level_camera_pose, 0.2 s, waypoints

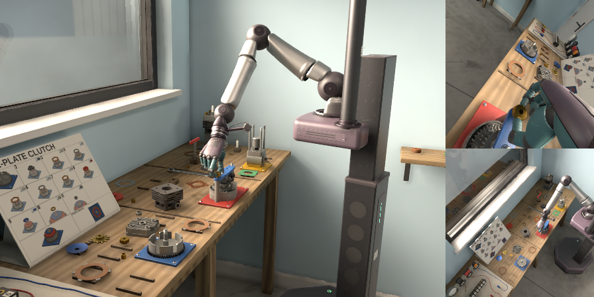R -17 514 1521, 2 100 -1, -40 0 -92, 12, tips 18 28 106, 17 65 108, 6 45 63, -10 43 56, -22 42 51. Base. Camera 618, 0 26 97, 100 -1 0
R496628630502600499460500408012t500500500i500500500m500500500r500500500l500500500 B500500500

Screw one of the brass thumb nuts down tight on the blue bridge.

R495629631501600499414500448000t500510496i501489495r500499500
